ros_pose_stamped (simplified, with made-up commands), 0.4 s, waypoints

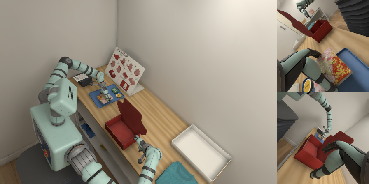R 407 -262 951, 7 33 -94, 19 92 34, 70, tips 13 -2 104, 18 80 106, 4 81 105. L 510 282 856, 1 1 -100, -7 100 1, 81, tips 13 16 100, 18 -94 101, 4 -94 103. Base. Camera -47 -635 2012, 51 49 -70, 76 -64 11
right_pose: {position: {x: 0.4075, y: -0.2620, z: 0.9510}, orientation: {x: 0.101, y: 0.980, z: 0.172, w: 0.018}}
right_gripper: {position: 0.0702}
right_thumb: {thumb_x: 0.0126, thumb_y: -0.0023, thumb_z: 0.1044}
right_index: {index_x: 0.0176, index_y: 0.0804, index_z: 0.1056}
right_middle: {middle_x: 0.0038, middle_y: 0.0805, middle_z: 0.1053}
left_pose: {position: {x: 0.5099, y: 0.2824, z: 0.8561}, orientation: {x: -0.033, y: 0.999, z: 0.003, w: 0.005}}
left_gripper: {position: 0.0806}
left_thumb: {thumb_x: 0.0132, thumb_y: 0.0165, thumb_z: 0.1000}
left_index: {index_x: 0.0181, index_y: -0.0943, index_z: 0.1012}
left_middle: {middle_x: 0.0038, middle_y: -0.0937, middle_z: 0.1034}
base: {forward: 0.0000, left: 0.0000, turn_left: 0.000}

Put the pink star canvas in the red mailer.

right_pose: {position: {x: 0.4076, y: -0.2623, z: 0.9507}, orientation: {x: 0.101, y: 0.980, z: 0.172, w: 0.018}}
right_thumb: {thumb_x: 0.0126, thumb_y: -0.0023, thumb_z: 0.1045}
right_middle: {middle_x: 0.0038, middle_y: 0.0807, middle_z: 0.1053}
left_pose: {position: {x: 0.4486, y: 0.1984, z: 0.8764}, orientation: {x: -0.026, y: 1.000, z: 0.000, w: 0.001}}
left_thumb: {thumb_x: 0.0115, thumb_y: 0.0086, thumb_z: 0.1020}
left_index: {index_x: 0.0179, index_y: -0.0849, index_z: 0.1043}
left_middle: {middle_x: 0.0038, middle_y: -0.0873, middle_z: 0.1045}
base: {forward: 0.0002, left: 0.0002, turn_left: 0.000}
